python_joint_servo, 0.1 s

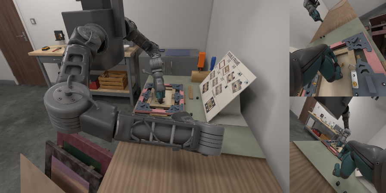R joints 47 69 -63 84 137 -90 -107, 410 -339 955, -15 37 -91, -34 85 40, 10, tips 17 29 106, 17 65 108, 6 43 74, -10 40 66. L joints 36 44 -78 131 35 -58 15, 296 6 875, 0 1 -100, -37 93 1, 8, tips 17 -30 106, 18 -64 107, 6 -43 74, -10 -40 66. Torso joints 399. Base. Camera 397 -801 1392, -19 83 -52, 98 20 -5
right.servo_j([0.819, 1.208, -1.091, 1.466, 2.384, -1.577, -1.866])
right.gripper.move(0.010)
right.move_thumb(0.017, 0.029, 0.106)
right.move_index(0.017, 0.065, 0.108)
right.move_middle(0.006, 0.043, 0.074)
right.move_ring(-0.010, 0.040, 0.066)
left.servo_j([0.636, 0.770, -1.359, 2.285, 0.617, -1.007, 0.260])
left.gripper.move(0.008)
left.move_thumb(0.017, -0.030, 0.106)
left.move_index(0.018, -0.064, 0.107)
left.move_middle(0.006, -0.043, 0.074)
left.move_ring(-0.010, -0.040, 0.066)
torso.move(0.399)
base.move(0.000, 0.000, 0.000)

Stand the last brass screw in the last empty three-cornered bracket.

right.move_thumb(0.018, 0.029, 0.106)
right.move_index(0.017, 0.064, 0.108)
right.move_middle(0.006, 0.044, 0.074)
left.servo_j([0.624, 0.769, -1.366, 2.284, 0.598, -1.002, 0.264])
left.move_thumb(0.017, -0.030, 0.107)
